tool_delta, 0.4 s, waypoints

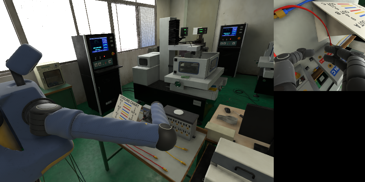R 52 812 1101, -19 78 59, -33 -62 71, 25, tips 0 -25 159, 15 23 160, -15 23 160. Base. Camera 1787, -3 40 92, 100 7 0

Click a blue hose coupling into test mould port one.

R524471482531480539500t500500500i500501500m500501500 B500500500
